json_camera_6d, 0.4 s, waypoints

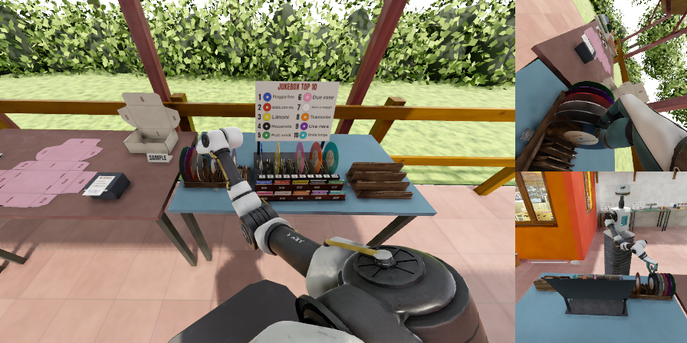R -219 -63 775, -10 32 94, -98 -21 -3, 0, tips 15 42 124, 17 53 125, 6 43 68, -10 40 60, -21 40 55. Base. Head -32 43. Camera 680, 2 -71 -70
{"arm": {"position": [-0.219, -0.063, 0.775], "rotation": [-0.189, 0.924, -0.332, -0.977, -0.210, -0.028], "gripper": 0.000, "thumb": [0.015, 0.042, 0.124], "index": [0.017, 0.053, 0.125], "middle": [0.006, 0.043, 0.068], "ring": [-0.010, 0.040, 0.060], "little": [-0.021, 0.040, 0.055]}, "base": [0.000, 0.000, 0.000], "head": [-0.550, 0.751]}

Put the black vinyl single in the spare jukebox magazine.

{"arm": {"position": [-0.218, -0.073, 0.764], "rotation": [-0.189, 0.924, -0.332, -0.977, -0.210, -0.029], "gripper": 0.000, "thumb": [0.019, 0.069, 0.111], "index": [0.022, 0.028, 0.111], "middle": [0.006, 0.043, 0.064], "ring": [-0.010, 0.040, 0.058], "little": [-0.021, 0.040, 0.052]}, "base": [0.000, 0.000, 0.000], "head": [-0.550, 0.751]}
